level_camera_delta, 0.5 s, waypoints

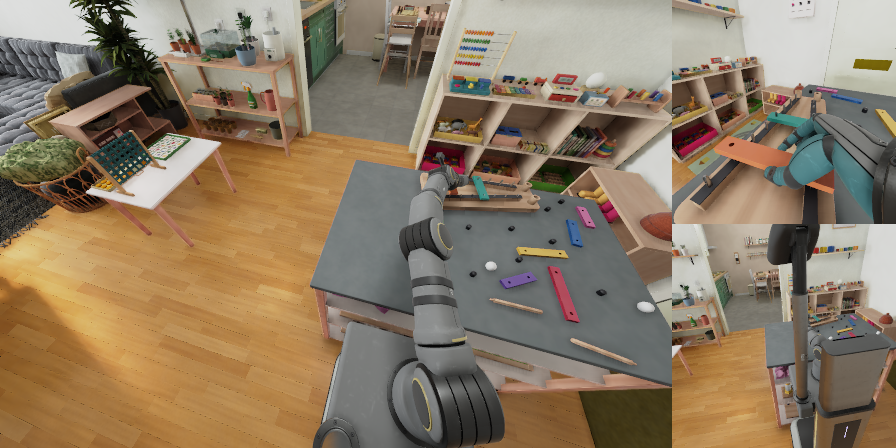R 444 577 659, 9 71 69, 99 0 -12, 15, tips 13 20 104, 13 56 106, 6 38 54. Base. Head 15 52. Camera 660, 0 79 61, 100 0 0

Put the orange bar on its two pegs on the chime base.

R500508500501501497486t500507499i501493499m500500500 B500500500 E499500
